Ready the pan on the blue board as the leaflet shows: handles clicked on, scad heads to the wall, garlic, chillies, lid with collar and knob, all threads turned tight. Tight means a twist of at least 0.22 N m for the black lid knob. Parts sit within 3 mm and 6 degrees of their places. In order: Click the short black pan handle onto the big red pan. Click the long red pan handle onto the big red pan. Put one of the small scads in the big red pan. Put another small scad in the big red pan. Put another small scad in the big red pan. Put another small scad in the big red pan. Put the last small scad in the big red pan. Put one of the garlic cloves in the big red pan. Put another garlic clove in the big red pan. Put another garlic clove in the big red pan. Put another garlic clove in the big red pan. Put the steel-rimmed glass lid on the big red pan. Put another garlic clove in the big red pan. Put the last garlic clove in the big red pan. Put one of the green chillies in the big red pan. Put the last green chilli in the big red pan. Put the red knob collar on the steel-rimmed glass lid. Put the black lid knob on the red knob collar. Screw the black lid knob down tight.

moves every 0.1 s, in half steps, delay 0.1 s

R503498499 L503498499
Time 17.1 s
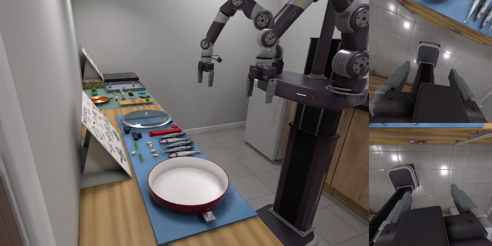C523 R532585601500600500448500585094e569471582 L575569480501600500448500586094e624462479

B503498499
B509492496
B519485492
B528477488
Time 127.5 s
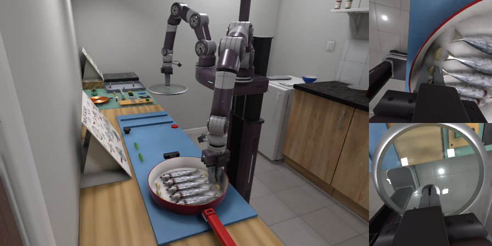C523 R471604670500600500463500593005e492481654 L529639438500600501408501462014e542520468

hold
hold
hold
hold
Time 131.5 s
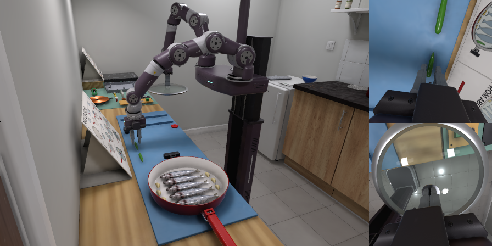C523 R471604670500600500463501593005e492481654 L443636506501600500407501465021e493530516

hold
hold
L503506499
L503512499
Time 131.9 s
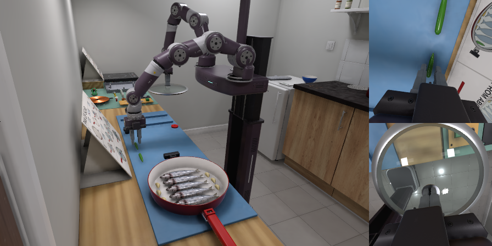C523 R471604670500600500463501593005e492481654 L443636506501600500407501464021e493530516

L503518499
L503520499
L503516499
L503508499500500500489
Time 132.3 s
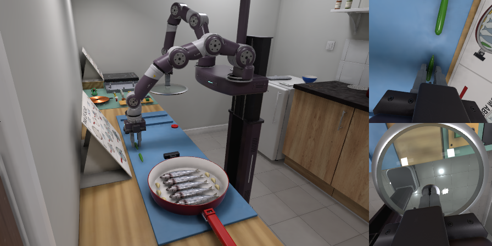C523 R471604670500600500463501593005e492481654 L443640506501600500407501464021e492534516

hold
hold
hold
L503496497
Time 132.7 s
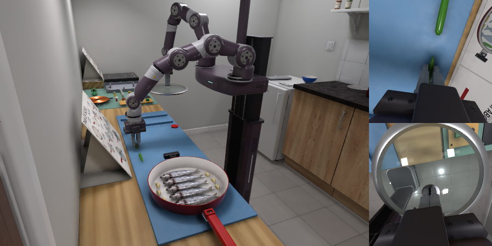C523 R471604670500600500463501593005e492481654 L443640506501600500407501464012e492535516

L509486492500504500497
L519474481500512500500
L543458453500530500500
L567446423500548500500
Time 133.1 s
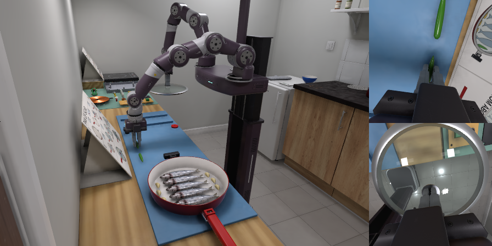C523 R471604670500600499463501593005e492481654 L445637503501600500404501471012e493532515

L586440404500562500500
L595444394500570500500
L596460392501570498500
L595478394499570497500
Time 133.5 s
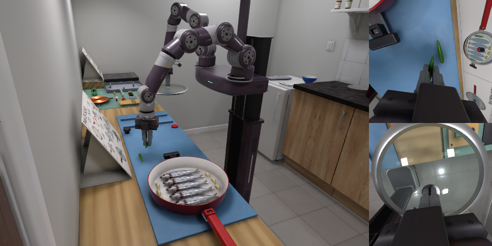C523 R471604670500600499463501593005e492481654 L462626484499600500401499515012e502516504

L596492392499570497500
L597498391499572497500
L599498389499572497500
L598498393499570497500
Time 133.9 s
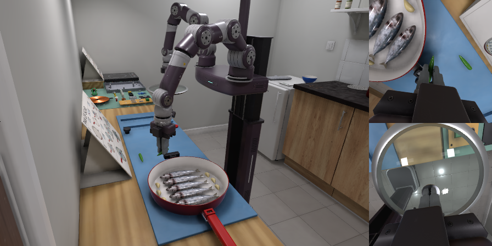C523 R471604670500600499463501593005e492481654 L481624462499600501421499561012e513511490

L595500396499568497500
L586500404499562497500
L563500428499546497500
L536500459499526497500
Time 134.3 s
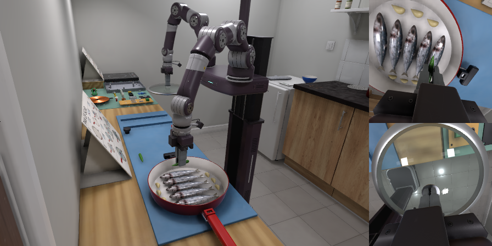C523 R471604670500600500463501593005e492481654 L499624442500600501456499590012e524512477

L516500482498512499500
L506498494
hold
hold
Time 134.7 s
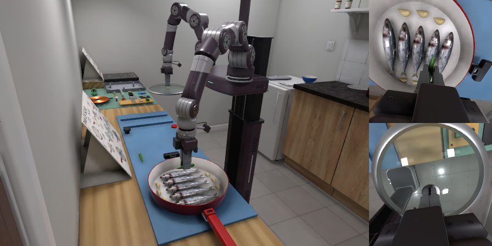C523 R471604670500600500463500593005e492481654 L501624438500600501464499593012e527513474

B500501500
B500508500
B501522499
B501538499
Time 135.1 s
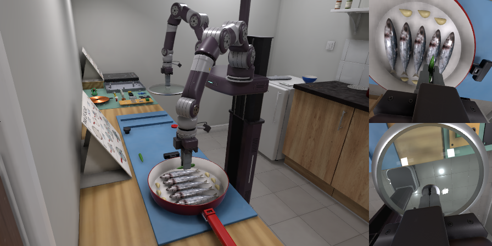C523 R472604669500600499463501593005e492481653 L502624437500600500464500593012e528513473

B501550499
B501558499
L506502496 B502558498
B501555498
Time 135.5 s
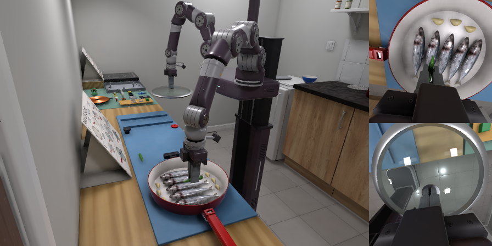C523 R480603648500600500463500593005e499481635 L509625416500600501464499593012e534514455

B501545499
B501532500
B501516500
hold
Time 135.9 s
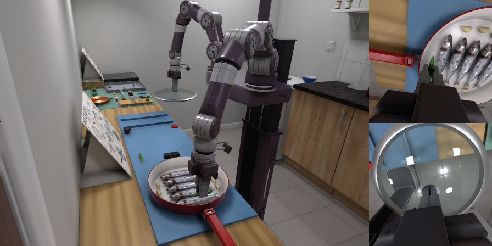C523 R486603632500600500464500593005e505481618 L514625400500600501464499593012e540513438

hold
hold
hold
hold
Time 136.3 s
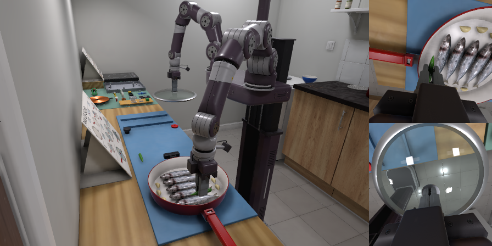C523 R485604633500600499464501593005e506481617 L514624401500600500464500593012e540513437

hold
hold
hold
L501516504
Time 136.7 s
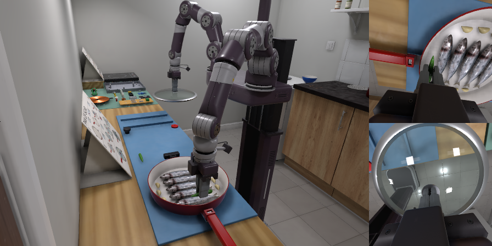C523 R485604632500600500464500593005e506481617 L514624401500600501464499593012e540513437

L503536505
L503546503
L502542501
L503524499
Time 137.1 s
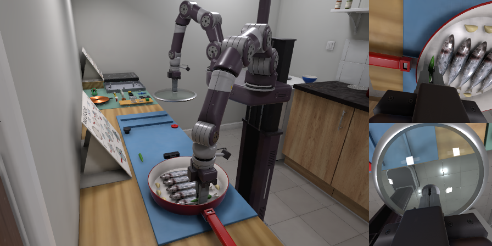C523 R485604633500600500464501593005e506481617 L514632401500600501464499593012e539518436

hold
L502498501
hold
hold
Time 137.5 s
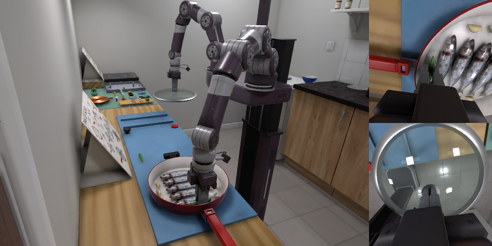C523 R485604633500600500464500593005e506481617 L514634401500600501464499593012e539521435

hold
L503506499
L504514499500502500500
L504520499
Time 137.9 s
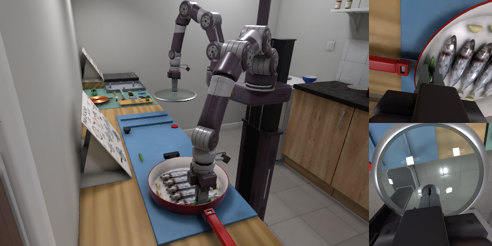C523 R485604633500600500464500593005e506481617 L514635401500600501464499593012e539521435

L504520499
L503514499
L502508501500500500503
hold
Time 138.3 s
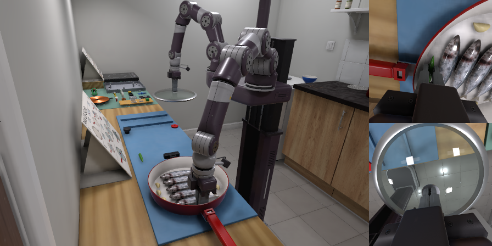C523 R485604633500600500464500593005e506481617 L514638401500600501465499594012e539525435

hold
hold
hold
hold
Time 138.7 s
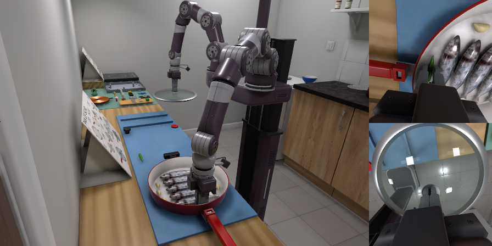C523 R485604633500600500464501593005e506481617 L514639401500600501465499594015e538525435

hold
L499474502500498500500
L494448511500494500500
L471432539500478500500
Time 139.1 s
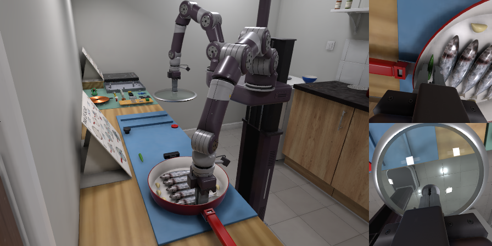C523 R485604633500600500464500593005e506481617 L514635402500600501464500593015e538524435

L447434571500460500506
L424456597500444500500
L413482611501436503500
L410498616501432503500
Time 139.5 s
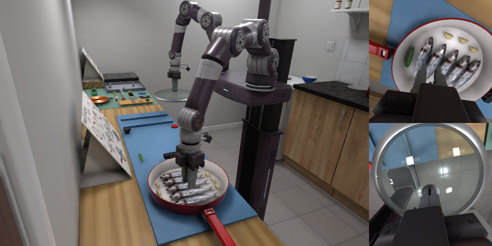C523 R485604633500600500464500593005e506481617 L502625417501600500438501578021e533511444

L412500616502432501500
L411500618502432501500
L412498616501432503500
L411500618503432503500
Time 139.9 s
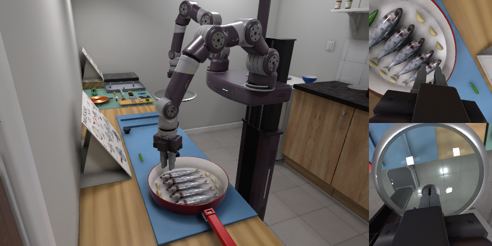C523 R485604633500600500464500593005e506481617 L483625441501600499408502540021e521511459

L409502618503432503500
L409512618502432501500
L410524616502432501500
L423536601501442503500
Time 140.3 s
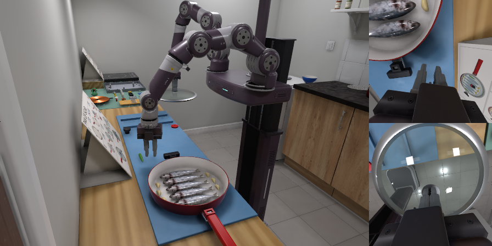C523 R485604633500600500464500593005e506481617 L465627465502600499400502493021e511516475

L437542583503452503500
L465536550503470503500
L487524519
L497510503
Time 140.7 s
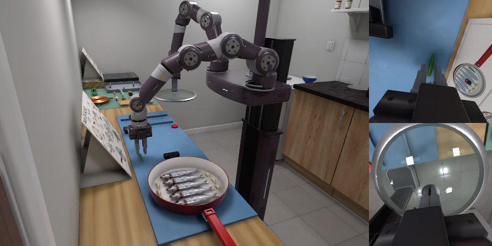C523 R485604633500600499464501593005e506481617 L454634479502600501406502465021e504529485

L501502498
L503500499499500502500
hold
hold
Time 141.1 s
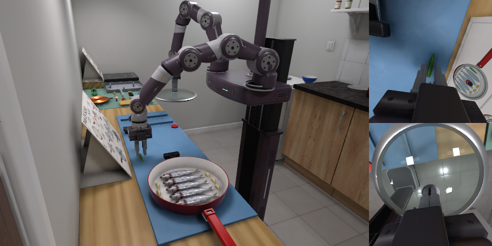C523 R485604633500600500464501593005e506481617 L454636479501600500407501465021e504531485

L503504499
L503512499
L503520499
L503520499
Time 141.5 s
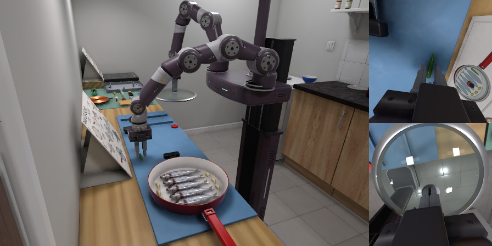C523 R485604633500600500464501593005e506481617 L454637479501600500406501465021e504532485

L503514499
L503506499500500500489
hold
hold
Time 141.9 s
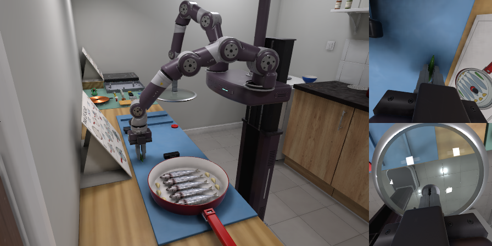C523 R485604633500600500464501593005e506481617 L454640479501600500407502465013e504535485

hold
L503498497499500502497
L508488494499506502500
L518474491500516500500
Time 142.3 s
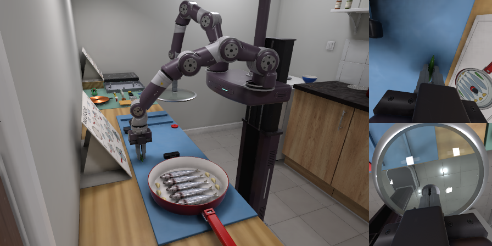C523 R485604633500600500464501593005e506481617 L454640479501600500406501465012e504535485

L541456478500540500500
L565444460500568500500
L583442451500586500500
L591444446501596498500
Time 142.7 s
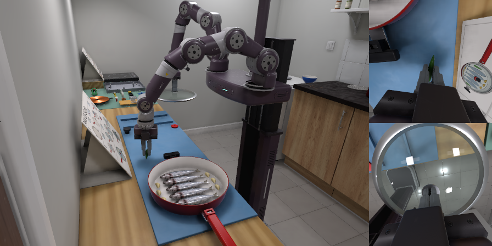C523 R485604633500600499464501593005e506481617 L463631474500600500400500499012e507523482

L594460444501598498500
L593478446499598497500
L593490446499600497500
L589498447499596497500
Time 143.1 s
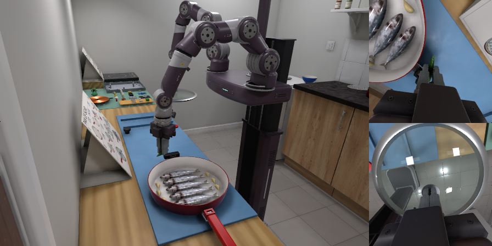C523 R485604633500600499464501593005e506481617 L481624463499600500423499564012e516508475

L573518456501576498500
L554538469499554497500
L530546485499528497500
L511542493
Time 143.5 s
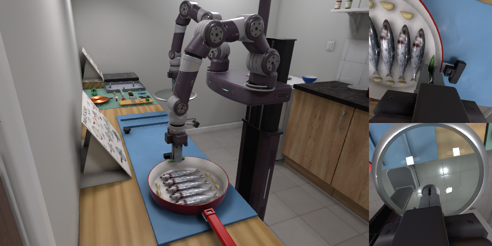C523 R485604633500600500464501593005e506481617 L494629455500600501463499593012e521507467

L503526497500502500500
hold
hold
hold
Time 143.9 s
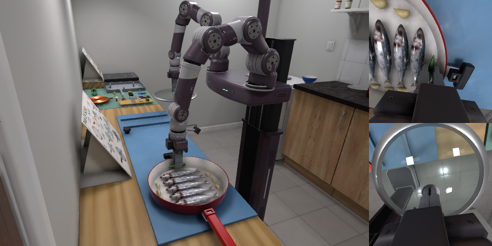C523 R485604633500600500464501593005e506481617 L494634455501600501464499593012e520512466

L504506499
L504514499
L504518499
L503518499
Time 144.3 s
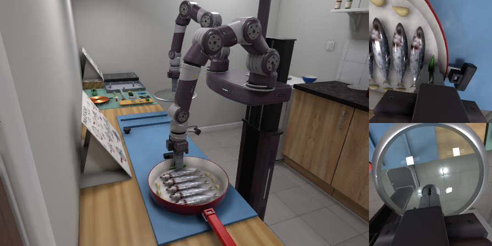C523 R485604633500600500464501593005e506481617 L495636455501600501464500593012e519513466

L503514499
L503508499500500500503
hold
hold
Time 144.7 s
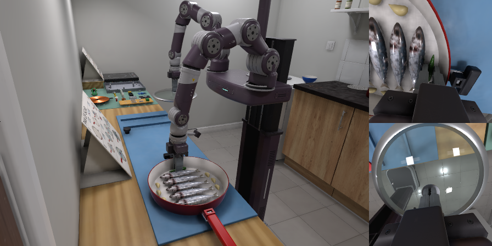C523 R485604633500600500464501593005e506481617 L495638455501600501464500593015e519516465

hold
hold
hold
R503494484 L502478501
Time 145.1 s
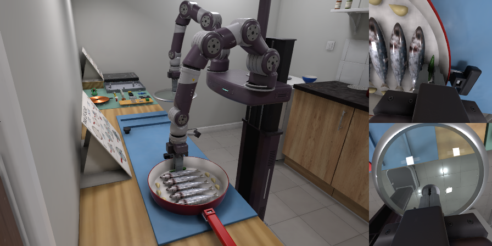C523 R485604633500600500464501593005e506481617 L495638455501600501464500593015e519516465

R502494463 L507452498
R503494432 L525418489
R504494404 L552398475
R506494386 L586388456
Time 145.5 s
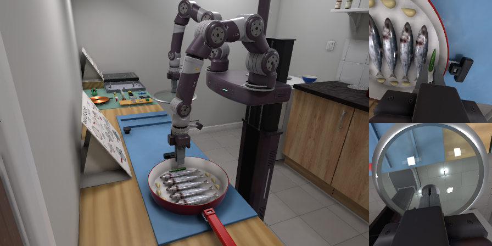C523 R485604623500600500464500593005e505480613 L498626453500600500464500593015e522507466

R505494382 L613390444
R505494380 L625410438
R503494381 L629436439
R502494383 L627468440
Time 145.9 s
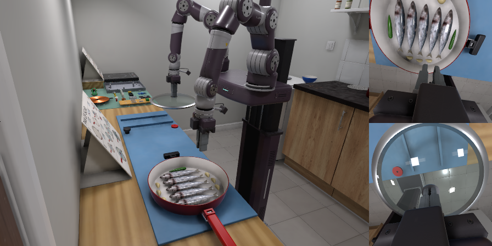C523 R486604599500600500464500593005e501478597 L520606442499600501464499593015e540487462

R502496383 L627488438
R502496383 L629500439
R502494383 L629500439499498497500
R502494383 L626498442
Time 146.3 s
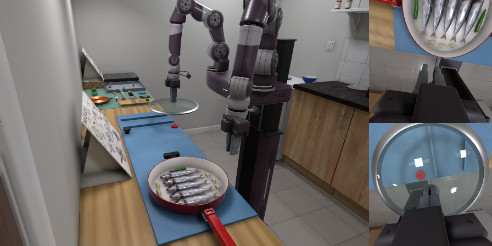C523 R486604575500600500464500593005e500478580 L545604429499600502464498593015e557482455

R504494384 L617498445
R504494384 L588498461
R502494385 L554498477
R500496384 L524498491
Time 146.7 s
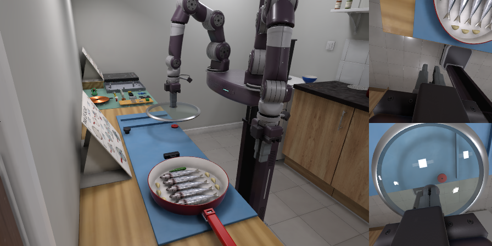C523 R486604551500600501464499593005e502479562 L565603420498600501464498593015e571483449

R499496386
R500494384
R502494385
R502494385
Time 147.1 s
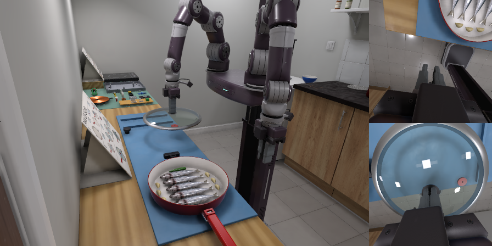C523 R486604527501600501464499593005e506482548 L566603419500600501463499593015e572483448

R502496383
R500504384
R501512387
R500518384 L501498503
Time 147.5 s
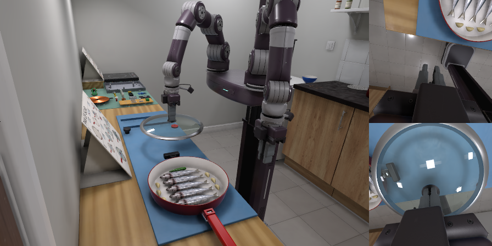C523 R487606503501600501464499593005e509488535 L567604419500600501464499593015e572483448

R502522385
R502524391
R501522401
R501514433
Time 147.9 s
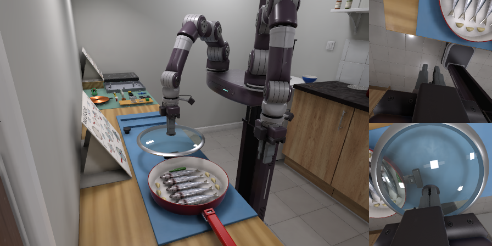C523 R487612480501600502464499593005e510501523 L567604418500600501464499593015e572483448

R501508465
R500500487
R501496498
R502492501500500500500
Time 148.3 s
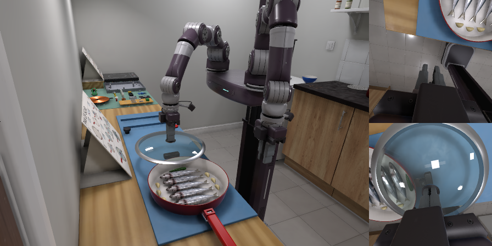C523 R487614473500600500464500593005e511509518 L567604419500600501464499593015e572483448

hold
hold
hold
hold
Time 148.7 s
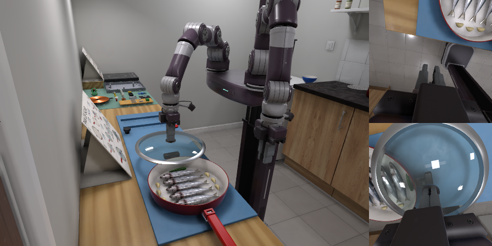C523 R487614473501600501464500593005e511509518 L567604418500600501463499593015e572483448

R501494504 L502496507
hold
R501492504
L501498504
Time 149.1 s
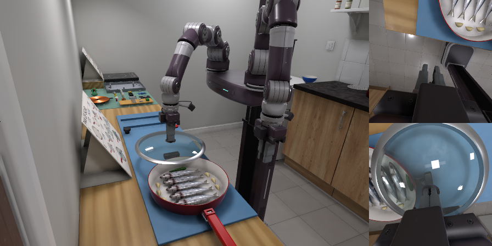C523 R487614473501600501464500593005e511509518 L567603419500600501464499593015e572482449

hold
hold
R501494503 B500502500
B500511500
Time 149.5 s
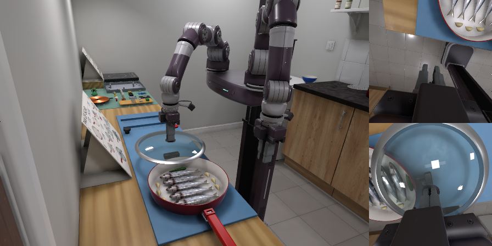C523 R487614473501600501464500593005e511509518 L566603419500600501464499593015e572482449

B500523500
B499535500
B499546499
B499553499
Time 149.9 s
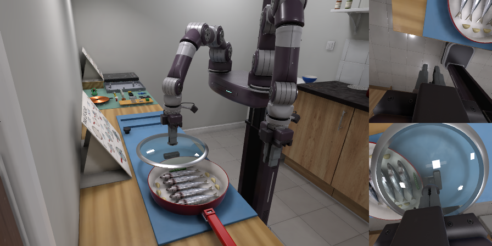C523 R491614464501600500464500593005e514509511 L570603410500600500464500593015e575483441

B499557500
B499558500
B499556499
B499549499
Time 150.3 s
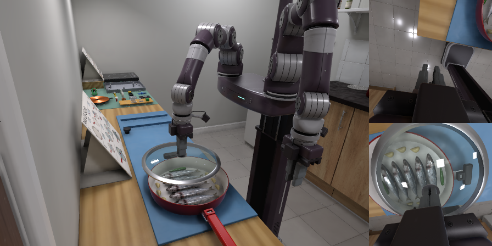C523 R500614441500600501464499593005e522509489 L579604387500600501464499593015e584483419

B499542500
B500530500
B500518500
hold
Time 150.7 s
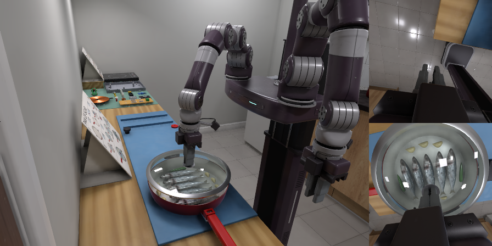C523 R506614426500600501464499593005e529509473 L585604372500600501464499593015e590482403

hold
hold
hold
hold
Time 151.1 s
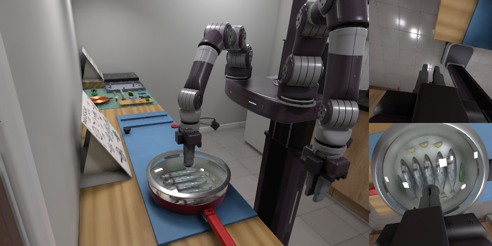C523 R505614427501600500464500593005e529509472 L585603373500600501464499593015e590482402

hold
hold
hold
hold
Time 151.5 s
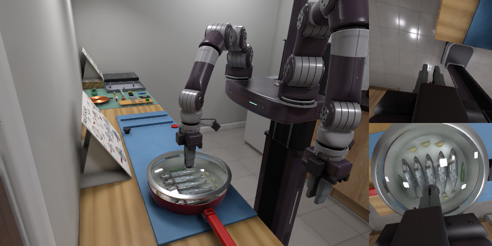C523 R506614426500600501464500593005e529509471 L585604372500600501464499593015e591482402

hold
R501502504501500498500
R500510506
R498520508501500498500
